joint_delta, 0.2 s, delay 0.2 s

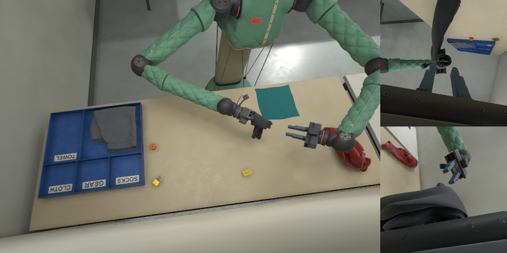R joints 67 63 -81 122 -55 -3 55, 742 -128 308, 55 83 -4, 23 -11 97, 4. L joints 81 32 -82 82 -32 75 -82, 807 -24 327, -50 -78 -38, 84 -54 0, 30. Torso joints 718. Base. Camera 1086 -522 1237, -37 3 -93, 13 99 -2

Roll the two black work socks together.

R503500498501615510558501 B500500500
